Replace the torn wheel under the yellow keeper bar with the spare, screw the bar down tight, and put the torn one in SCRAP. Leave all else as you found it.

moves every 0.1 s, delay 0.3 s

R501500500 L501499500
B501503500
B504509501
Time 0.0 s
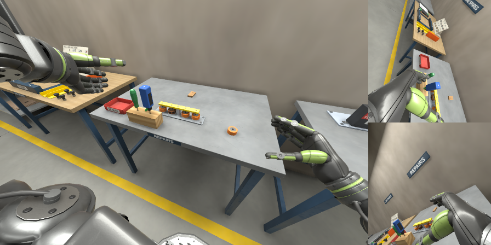C539 R562558308415509551545466582096t515488623i521606624m504606625r487607622l472604602e602615209 L449525339555529579581458459096t515512623i521394624m504394625r487393622l472396602e381523257 E527540

L500500502 B509519503
B513529505
B516537506
B520544506
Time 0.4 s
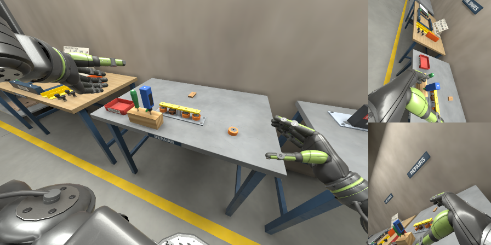C539 R562558308414509551545466582096t515488623i521606624m504606625r487607622l472604602e602615209 L449524339555529579581458459096t515512623i521394624m504394625r487393622l472396602e381523257 E527540

R499499501 B523551507
B525556508
B526559509
B527561509
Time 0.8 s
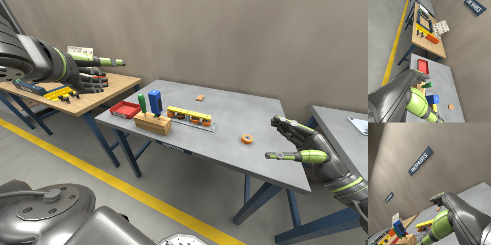C539 R562558309414509551545466582096t515488623i521606624m504606625r487607622l472604602e604615207 L449524340555529579581458459096t515512623i521394624m504394625r487393622l472396602e383523255 E527540

B527563509
B526561509
B526559509
B524555508
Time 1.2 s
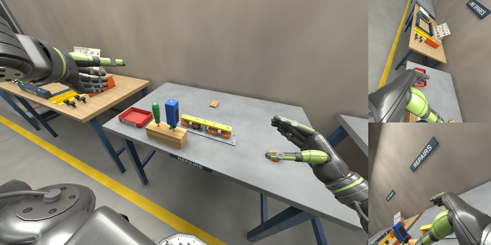C539 R562558308415509551545466582096t515488623i521606624m504606625r487607622l472604602e604615206 L449524339555529579581458459096t515512623i521394624m504394625r487393622l472396602e384523254 E527540

B522550507
B519543506
B516535505
B512527504
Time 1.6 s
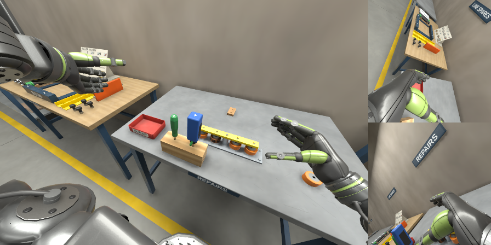C540 R562558308414510551545466582096t515488623i521606624m504606625r487607622l472604602e605615206 L449525339555529579581458459096t515512623i521394624m504394625r487393622l472396602e384523254 E527540

B508518503
B504509502
hold
hold
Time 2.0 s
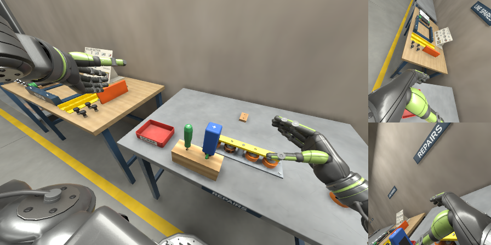C540 R563558308415509551545466582096t515488623i521606624m504606625r487607622l472604602e604615207 L449525339555529578581458459096t515512623i521394624m504394625r487393622l472396602e383523255 E527540

hold
hold
hold
hold
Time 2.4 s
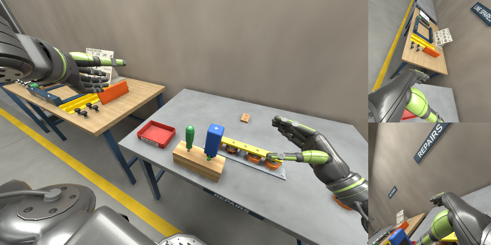C539 R562558308415509551546466582096t515488623i521606624m504606625r487607622l472604602e602615209 L449524339555529579581458459096t515512623i521394624m504394625r487393622l472396602e381523257 E527540

hold
hold
E496500
E476501
E445502
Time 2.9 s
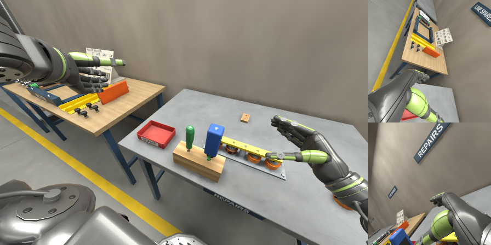C539 R562558308414509551545466582096t515488623i521606624m504606625r487607622l472604602e602615209 L449524339555529579581458459096t515512623i521394624m504394625r487393622l472396602e381523257 E527540

E414503
E398503
E404503
E430502
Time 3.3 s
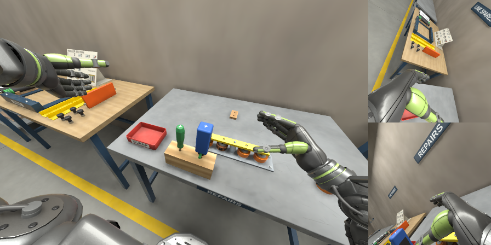C540 R551558316409509539534466588096t515488623i521606624m504606625r487607622l472604602e604615223 L435524331544529585586458470096t515512623i521394624m504394625r487393622l472396602e379523241 E520540

hold
hold
hold
hold
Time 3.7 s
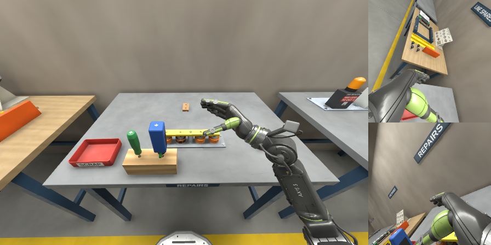C540 R515557328400509503499466594096t515488623i521606624m504606625r487607622l472604602e599614261 L401524299509529595591458504096t515512623i521394624m504394625r487393622l472396602e382523195 E498541

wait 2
R501500501t500501500i500499500m500499500r500499500l500499500 Lt500499500i500501500m500501500r500501500l500501500
R505502502499500498500t500512501i500488501m500488500r500488500l500491505 L501499501500502501500t500489501i500512501m500512500r500512500l500509505
R511504505499499496500t500511501i500487501l500492504 L502499501500505501500i500513501l500508504
R518506508498499493500t500508501i500492501m500488500r500489500 L504498501500508502500t500487501i500513501m500512500r500512500
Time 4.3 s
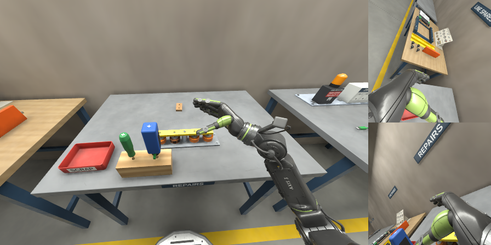C540 R512557328400509499496466594096t515488623i521606624m504606625r487607622l472604602e598614264 L399524296506529596590458507096t515512623i521394624m504394625r487393622l472396602e384523191 E496541

R524508512496499490500t500506500i500495500m500495500l501496502 L506497502500512503500t500494500i500505500m500505500r500505500l501504502
R527509515495499487500i500498500m500499500r500496500l500498501 L507496502500515504500t500495500i500503500m500505500r500505500l500503501
R526508517495499486500t500512501i500494500m500499500r500498500 L508496502500517504500t500493500i500503500m500502500
R523507518494500485500t500505500i500499500m500498500 L508496502500517505500t500498500i500501500m500502500
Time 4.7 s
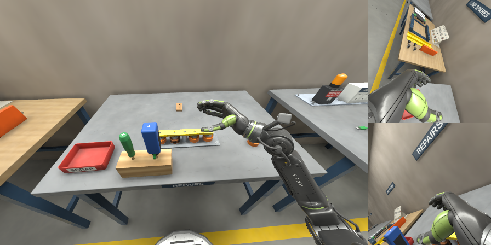C540 R517560331402517498493469595080t515499624i521594626m504593625r488594622l472594607e603611264 L400524296514529595592460499076t515499624i521409626m504407625r488406622l472406607e383526190 E496541

R520506518493501485500t500499500m500498500 L508497502500517505500m500501500
R518505519493503486500i500502500 L508497502499518505500t500502500l500501500
R515504519493504486500 L508496503498518506500
R513503519493504485500 L508496503498517506500l500501501
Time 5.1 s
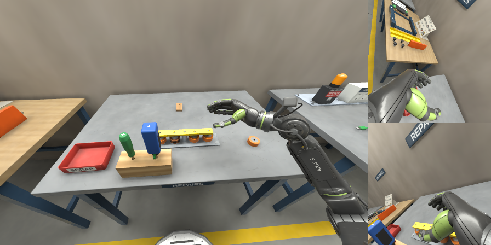C540 R528564338407537495486479597068t515508625i521589626m504591625r488592622l472593608e613599267 L404522296535531588591466476068t515494624i521412626m504410625r488410622l472408608e380536190 E496541

R511503519493504486500 L508497503498516506500l501501501
R510505517494504488500 L509497503497516507500
R508507515496504490500 L509497503496516507500l500499500
R505510511497503492500 L510497503496516507500
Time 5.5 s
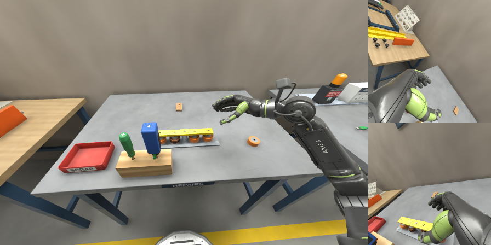C540 R535567345417556495488492599073t515503625i521591626m504591625r488592622l472593608e616589274 L408521297554536576584472453069t515495624i521411626m504410625r488410622l472409608e377541192 E496541

R502512506498502495500 L510497504496515507500
R501511503 L511496504496515508500
R501508501 L512496504495515508500
R501504500 L512497504495514508500e488511552
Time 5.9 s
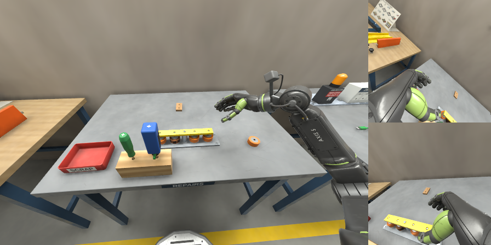C540 R538571351425566495492500600073t515503625i521591626m504591625r488592622l472593608e615584280 L413521297566546559573477436070t515495624i521411626m504410625r488410622l473409609e374543199 E496541

R500501500 L510499503496513507500e491520569
R500500500 L510498503495512507500e499522582
L512497504494513508500e506508575
Re498502501 L516497505494514510500e509493554
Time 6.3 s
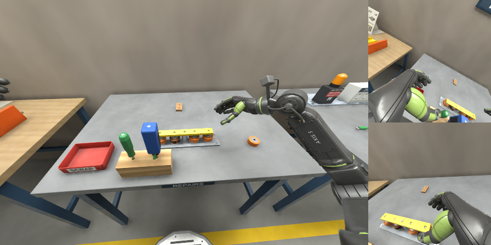C540 R538574351426567495493500600073t515503625i521591626m504591625r488592622l472593608e615585279 L417520298571558540560480423070t515495624i521411626m504410625r488410622l473409609e368545217 E496541

L517498504493513511500e510485538
L516497503493512511500e510483531
L516497503493513511500e511481527
L517499503493512511500e509479517
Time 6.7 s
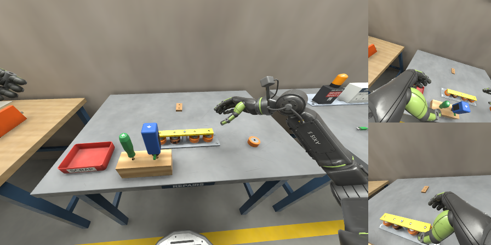C541 R538574351426567495493500600073t515503625i521591626m504591625r488592622l472593608e615585278 L422520299569569521546479414070t515495624i521411626m504410625r488410622l473409609e369549246 E496541

L518500504492511512500e508472508
L519500504492510512500e508471505
L520500504493509512500e510471506
L521502504493509513500e512471507
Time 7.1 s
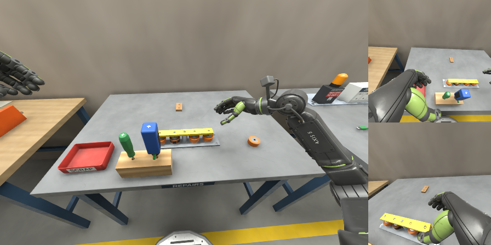C541 R538574351426567495493500600073t515503625i521591626m504591625r488592622l472593608e615585279 L429520300559581500534476409070t515495624i521411626m504410625r488410622l473409609e373541257 E496541

L522503505493508514500e515470509
L525505505494507514500e518471511
L528506506495506515500e522472514
L531509507497505516500e524472514
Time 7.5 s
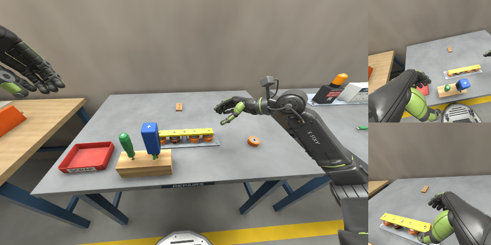C541 R538574351426567495493500600073t515503625i521591626m504591625r488592622l472593608e615585279 L437521301541590482526470408070t515495624i521411626m504410625r488410622l473409609e378528260 E496541

L535512508501505516500e527470512
L537515508504505514500e526471507
L538518508507505512500e526470501
L538520509510505509500e525471497
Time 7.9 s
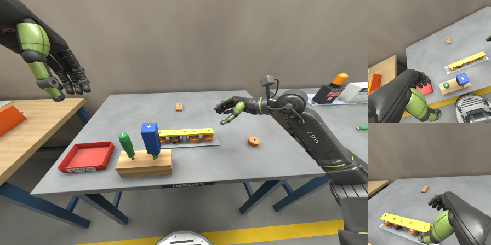C541 R538574351426567495493500600073t515503625i521591626m504591625r488592622l472593608e615585279 L448525304517595474524470408070t515495624i521411626m504410625r488410622l473409609e387515266 E496541

L536523510513506505500e521481501
L532525509513508502500e514494508
L527526508511508499500e509502512
L521525507508506497500e504507513
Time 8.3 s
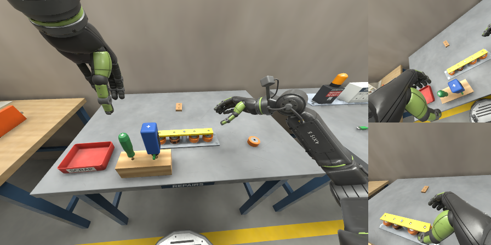C541 R538574351426567495493500600073t515503625i521591626m504591625r488592622l472593608e615585279 L464534309499599484521484403070t515495624i521411626m504410625r488410622l473409609e398502267 E496541

L513522504505504497500e501511513
L506517501503503498500
L501511500
L499506499500500499500
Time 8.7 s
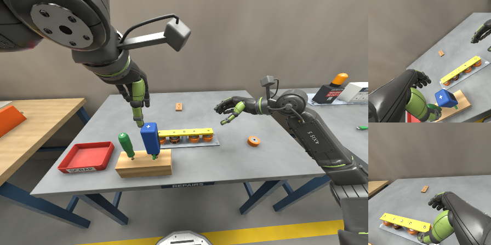C541 R538574351426567495493500600073t515503625i521591626m504591625r488592622l472593608e615585279 L475545314498600498511498401070t515495624i521411626m504410625r488410622l473409609e403501272 E496541

hold
hold
hold
hold
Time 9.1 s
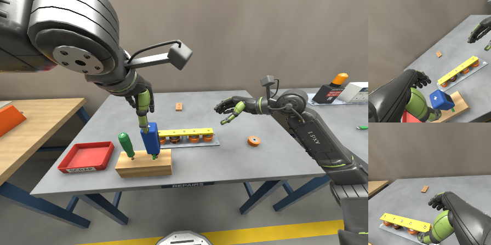C541 R538574351426567495493500600073t515503625i521591626m504591625r488592622l472593608e615585279 L476549314500600500509500400070t515495624i521411626m504410625r488410622l473409609e403504275 E496541

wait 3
R498498498 L499498498
R498497498 L499498497
hold
hold
L499499499
hold
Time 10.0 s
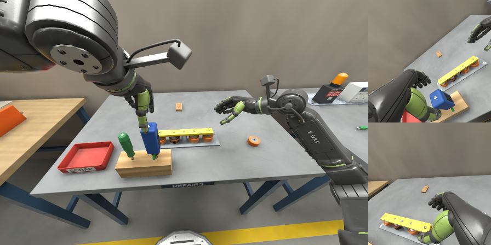C541 R538573351426567495493500600073t515503625i521591626m504591625r488592622l472593608e615585279 L476549314500600499509499400070t515495624i521411626m504410625r488410622l473409609e402504274 E496541

L500502499
L500506498
L501512497500501500500
L502518497500502500500
L502524498
L502526498500501500500t500495500i500504500m500505500r500505500l500504501
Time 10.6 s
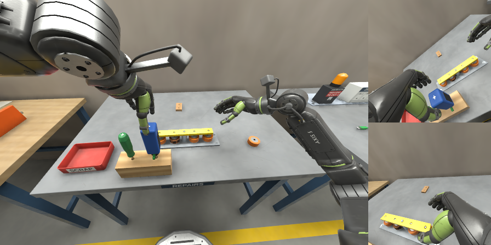C541 R538573351426567495493500600073t515503625i521591626m504591625r488592622l472593608e615585279 L476551313500600500509500400070t515495624i521411626m504410625r488410622l473409609e402504275 E496541

L501524498l500505501
L500519499t500495500i500504500m500505500r500505500l500504500
L499513499t500499500i500499500m500501500r500504500l499501499
L499507498t500493500i500503500m500502500r500506500l499501498e500500501
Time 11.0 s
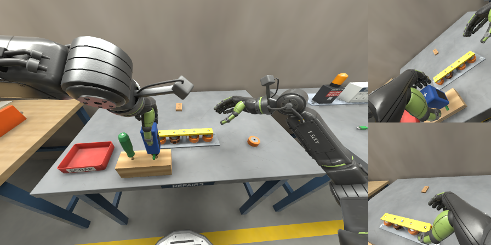C541 R538573351426567495493500600073t515503625i521591626m504591625r488592622l472593608e615585279 L477562313500600499507499400066t515494624i521413626m504413625r488412622l473412610e403508278 E496541

L499503499t500497500m500504500r500503500l499496498e500498499
L499501499t500496500i500504500m500505500r500505500
Lt500496500i500505500m500505500r500505500l500501499
L499500499i500505500m500505500r500505500l500505500
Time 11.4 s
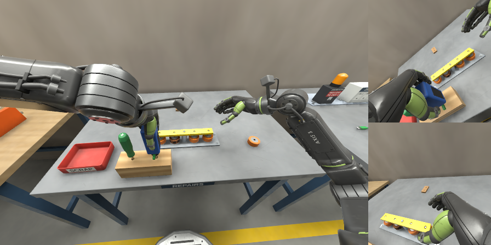C541 R538573351426567495493500600073t515503625i521591626m504591625r488592622l472593608e615585279 L477567313500600499507499400057t515488624i521416626m504416625r488418622l473418611e403510280 E496541

Lt500496500i500505500m500505500r500505500
Lt500496500i500505500m500505500r500505500l500505500
Lt500496500i500506500m500505500r500505500l500505500
Lt500496500i500506500m500505500r500501500l500505500
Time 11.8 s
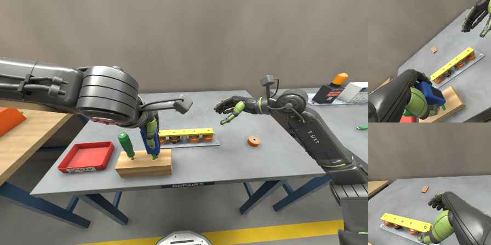C541 R538573351426567495493500600073t515503625i521591626m504591625r488592622l472593608e615585279 L477567313500600499507499400047t515484624i521422626m504422625r488424622l473419609e403509280 E496541

Lt500501500i500506500m500505500r500499500l500505500
Lt500491498i500505499m500502499r500501500l500506500
Lt501477494i500511497m500505498r500503499
Lt503464489i499517495m500508497r500505499
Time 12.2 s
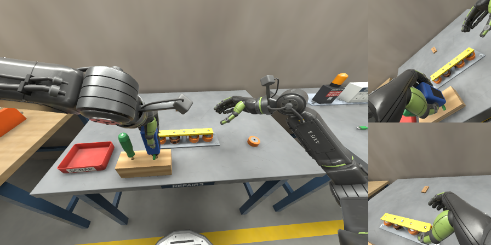C541 R538573351426567495493500600073t515503625i521591626m504591625r488592622l472593608e615585279 L477567313500600499507499400039t516482625i521427626m504427626r488427622l472425609e403509280 E496541

Lt503465489i499518495m500509497r500505499
L499495499t503465489i499520495m500511497l500502500
L499491499
L500482499t502466488i500521494
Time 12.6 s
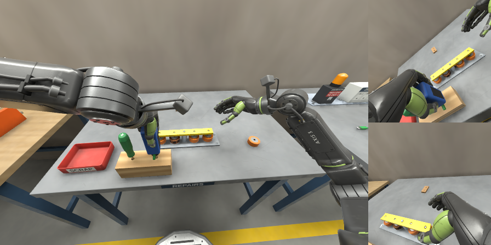C541 R538573351426567495493500600073t515503625i521591626m504591625r488592622l472593608e615585279 L477567313500600499507499400036t516479624i521428625m504428625r487428621l472430609e403509280 E496541

L500475499
L500468499
L499466499
L501466501
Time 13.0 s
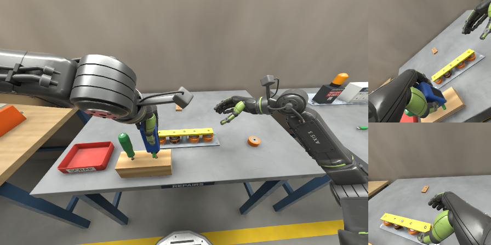C541 R538573351426567495493500600073t515503625i521591626m504591625r488592622l472593608e615585279 L477563313500600499507499400036t516478624i520427626m504428625r487429622l472432609e403508279 E496541

L503469505
L509476513e513490501
L515483522
R500499499 L522489531500499500500
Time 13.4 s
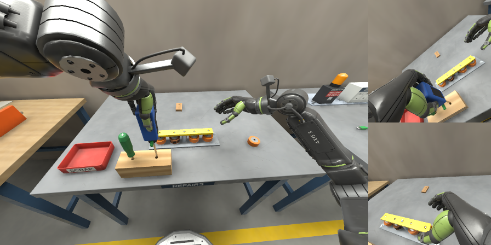C541 R538573351426567495493500600073t515503625i521591626m504591625r488592622l472593608e615585279 L478549314500600499507499400036t517478624i521427626m504428625r487429622l472432609e403505276 E496541

L526495538t500466488r501505499
L529498542
L529499542501499500500
L527500538e535503516
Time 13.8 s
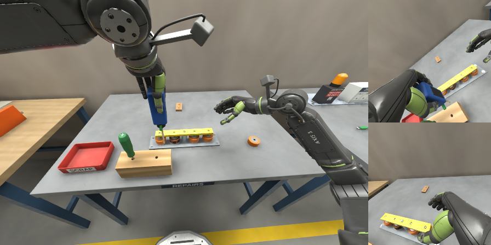C541 R538574351426567495493500600073t515503625i521591626m504591625r488592622l472593608e615585279 L485543325500600499508499400036t517478624i521427626m504428625r487429622l472432609e411502279 E496541

L522502532501499499500
L516504523
L509508514
L503507506
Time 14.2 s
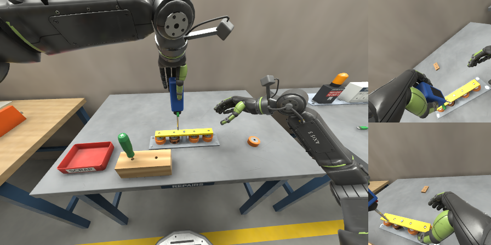C541 R538574351426567495493500600073t515503625i521591626m504591625r488592622l472593608e614585278 L498544342500600498509498400036t516478624i521427626m504428625r488428622l472432609e427503288 E496541

L500504501
L499501498
L499499498
hold
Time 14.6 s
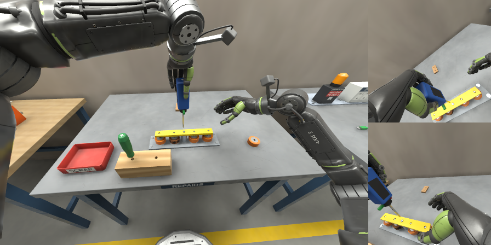C541 R538574351426567495493500600073t515503625i521591626m504591625r488592622l472593608e614585278 L501548348500600498509498400036t516478624i521427626m504428625r488428622l472432609e433506292 E496541

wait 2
L500500497
L501502495
L501503495
L501503495
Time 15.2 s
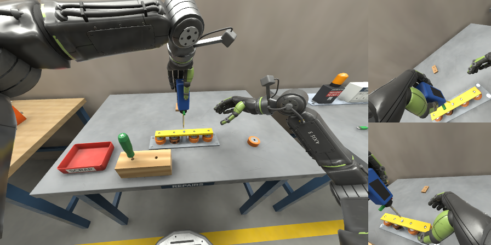C541 R538574351426567495493500600073t515503625i521591626m504591625r488592622l472593608e614585278 L501548348501600499509499400036t516478624i521427626m504428625r488428622l472432609e433506292 E496541

Lt499466488
hold
L499498499
hold
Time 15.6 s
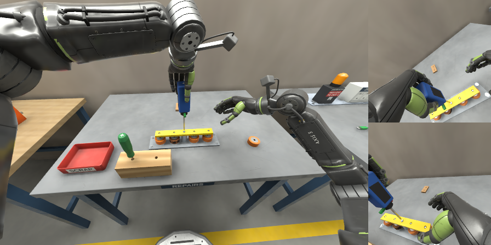C541 R538574351426567495493500600073t515503625i521591626m504591625r488592622l472593608e614585278 L502550347501600499509499400036t516478624i521427626m504428625r488428622l472432609e433507292 E496541

hold
L499499498
L499502498
L499505499
L499505499
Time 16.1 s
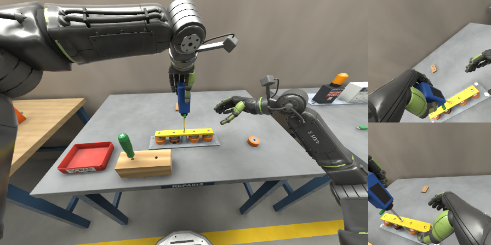C541 R538574351426567495493500600073t515503625i521591626m504591625r488592622l472593608e614585278 L502551347501600499509499400036t515478624i521428626m504428626r488428622l472432609e433507292 E496541

L499505499
L499507498
R499499499 L499508499
hold
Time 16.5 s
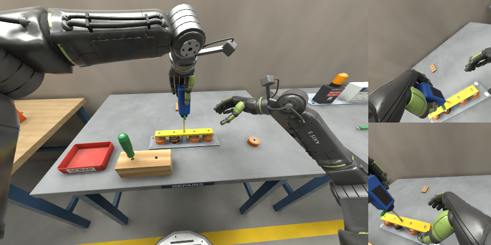C541 R538574351426567495493500600073t515503625i521591626m504591625r488592622l472593608e614585278 L502552347501600499509499400036t515478624i521428625m504428626r488428622l472432609e433508293 E496541

hold
hold
Lt502465488i500519495r500505499
L498509498
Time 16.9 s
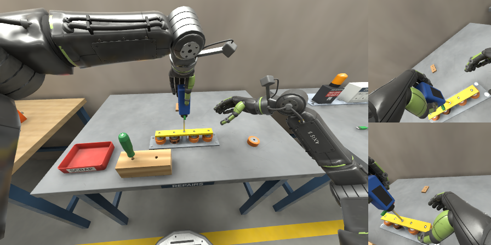C540 R538574351426567495493500600073t515503625i521591626m504591625r488592622l472593608e614585279 L503553347501600500509500400036t514479624i521428625m504428625r488428622l472432609e433508294 E496541

hold
L499508499
L499508500
hold
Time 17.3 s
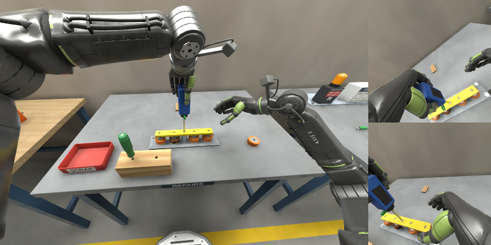C540 R538574351426567495493500600073t515503625i521591626m504591625r488592622l472593608e614585279 L503553347501600500509500400036t514479624i521428625m504428625r487428622l472432609e433508294 E496541

Lt503465488
L498508499
hold
L499508499
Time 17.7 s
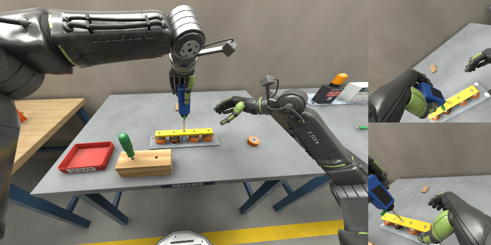C540 R538574351426567495493500600073t515503625i521591626m504591625r488592622l472593608e614585279 L503552347501600500509500400036t514479624i521428625m504428625r487428622l472432609e433508294 E496541

L499508499
hold
hold
hold
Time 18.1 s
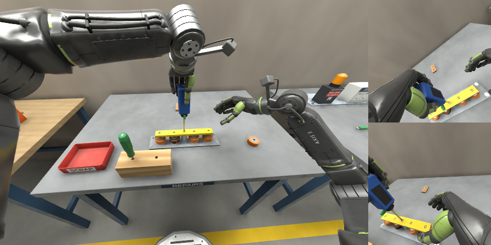C540 R538574351426567495493500600073t515503625i521591626m504591625r488592622l472593608e614585279 L503552347501600500509500400036t514479624i521428625m504428625r487428622l472432609e433508294 E496541

L498508499t504465488
hold
L499508500
hold
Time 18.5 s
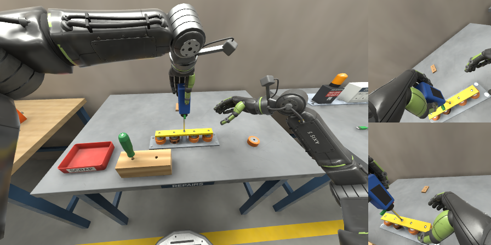C540 R538574351426567495493500600073t515503625i521591626m504591625r488592622l472593608e614585279 L503552347501600500509500400036t514479624i521428625m504428625r487428621l472432609e433508294 E496541

L499508499
hold
hold
L498508499
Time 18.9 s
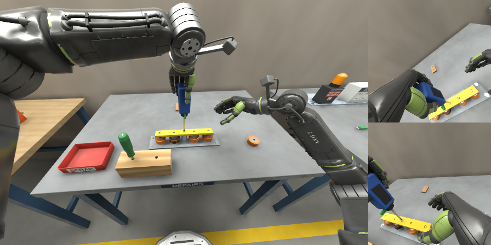C540 R538574351426567495493500600073t515503625i521591626m504591625r488592622l472593608e614585279 L503552347501600500509500400036t515479624i521428625m504428625r487428621l472432609e433508293 E496541

hold
hold
hold
hold
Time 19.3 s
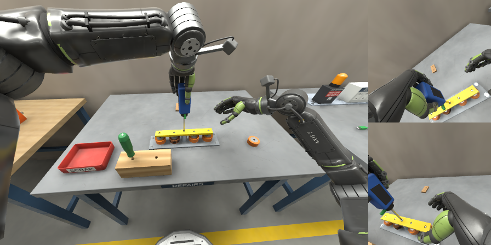C540 R538574351426567495493500600073t515503625i521591626m504591625r488592622l472593608e614585279 L503552347501600500509500400036t516479624i521428625m504428625r487429621l472432609e433508293 E496541

L499507499
hold
hold
L498508499
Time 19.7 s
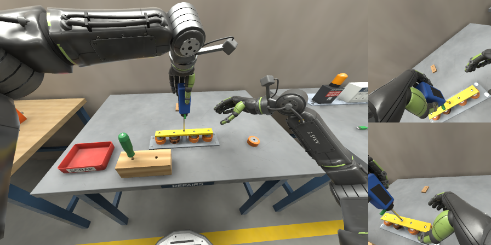C540 R538574351426567495493500600073t515503625i521591626m504591625r488592622l472593608e614585279 L503552347501600500509500400036t516479624i521428625m504428625r487429621l472432609e433508293 E496541

hold
hold
hold
hold
